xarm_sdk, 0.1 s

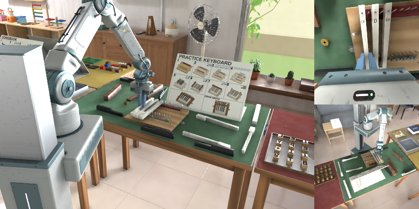R 486 -246 830, -1 0 -100, -40 -92 0, 12. Base. Camera -759 -412 1431, 90 6 -43, 8 -100 2
arm.set_servo_cartesian([485.6, -246.5, 830.3, 179.9, 0.4, -23.4])
arm.set_gripper_position(92)
base.move(0.0, 0.0, 0.0)

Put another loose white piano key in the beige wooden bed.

arm.set_servo_cartesian([485.6, -246.5, 830.2, 179.9, 0.4, -23.4])
arm.set_gripper_position(169)
base.move(0.2, 0.0, 0.0)
